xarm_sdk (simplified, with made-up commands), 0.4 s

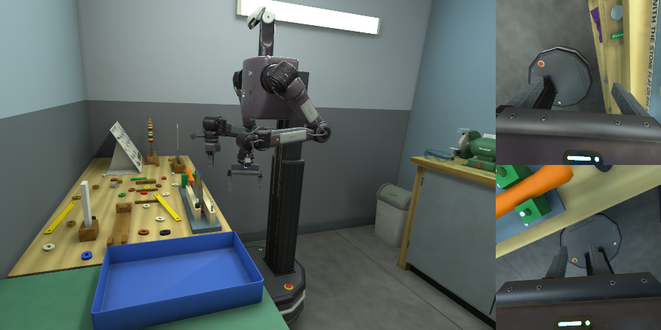R 297 -32 886, 0 0 -100, -36 -93 0, 34. L 222 241 850, 0 0 -100, 93 -36 0, 110. Base. Camera 623 1267 1252, -36 -90 -26, -93 36 5
right.set_servo_cartesian([296.6, -32.1, 885.8, 180.0, 0.0, -21.0])
right.set_gripper_position(263)
left.set_servo_cartesian([222.0, 241.3, 849.8, -179.9, 0.3, 68.9])
left.set_gripper_position(850)
base.move(0.0, 0.0, 0.0)

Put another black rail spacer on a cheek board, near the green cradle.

right.set_servo_cartesian([296.6, -32.5, 885.8, 180.0, 0.0, -21.0])
left.set_servo_cartesian([222.0, 240.7, 850.0, -179.9, 0.4, 68.9])
base.move(-44.1, -109.9, -4.2)
